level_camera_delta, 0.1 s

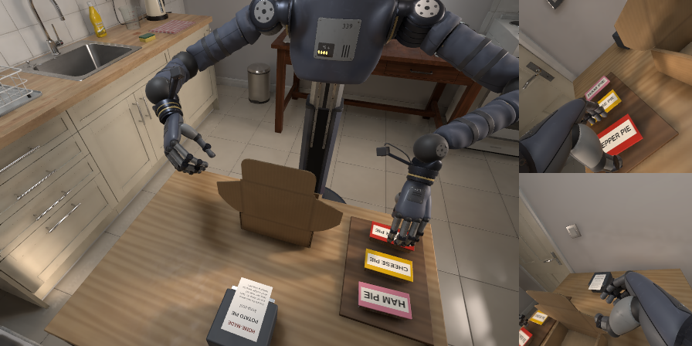R -136 423 501, 77 57 -27, -32 0 -95, 26, tips 15 26 124, 21 68 125, 4 68 125, -12 69 122, -28 70 109. L 354 608 431, 0 100 0, 41 0 91, 74, tips 15 -2 124, 21 -91 126, 4 -91 125, -12 -92 122, -27 -93 107. Camera 680, -1 69 73, 100 1 0

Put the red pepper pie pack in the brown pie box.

R500500500500500500499t500499500i500499500m500500500r500500500l500500500 L502527501500500500501t500500500i500500500m500500500r500500500l500499500
